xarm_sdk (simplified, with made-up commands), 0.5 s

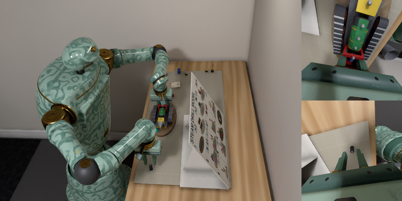R 467 -180 66, 0 -1 -100, -98 -18 0, 29. L 421 196 58, -2 17 -99, -98 -18 -1, 27. Base. Camera 835 -980 1152, -29 71 -64, 95 30 -10
right.set_servo_cartesian([467.4, -179.8, 65.5, 179.8, -0.4, -79.9])
right.set_gripper_position(228)
left.set_servo_cartesian([420.9, 196.2, 57.8, -179.5, 9.6, -79.6])
left.set_gripper_position(206)
base.move(0.0, 0.0, 0.0)

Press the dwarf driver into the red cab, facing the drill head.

right.set_servo_cartesian([467.4, -179.9, 65.3, 179.8, -0.4, -79.9])
right.set_gripper_position(232)
left.set_servo_cartesian([420.3, 197.3, 83.7, -179.5, 9.7, -79.6])
base.move(-0.1, 0.1, 0.0)
